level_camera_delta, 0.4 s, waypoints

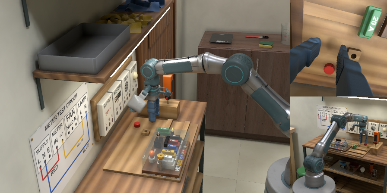R 2 912 1562, 0 100 0, -34 0 -94, 35. Base. Camera 984, -2 45 89, 100 4 0

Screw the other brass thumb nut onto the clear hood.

R498524551501463500500 B500500500
